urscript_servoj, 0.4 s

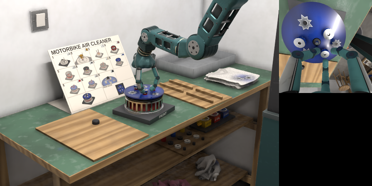R joints 7 23 73 -5 -64 -170, 543 -66 929, -12 4 -99, -95 27 13, 35, tips 0 -26 152, 22 13 152, -22 13 153. Torso joints 841. Base. Camera -537 1197 1541, 62 -70 -36, -75 -66 0
servoj([0.1294, 0.3961, 1.2810, -0.0889, -1.1164, -2.9735])
rq_move(195)
set_thumb([0.000, -0.026, 0.152])
set_index([0.022, 0.013, 0.152])
set_middle([-0.022, 0.013, 0.153])
set_torso([0.841])
set_base([0.000, 0.000, 0.0000])

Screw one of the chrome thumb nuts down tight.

servoj([0.1292, 0.3952, 1.2564, -0.0904, -1.0893, -2.9702])
rq_move(196)
set_thumb([0.000, -0.025, 0.152])
set_index([0.021, 0.012, 0.152])
set_middle([-0.022, 0.012, 0.152])
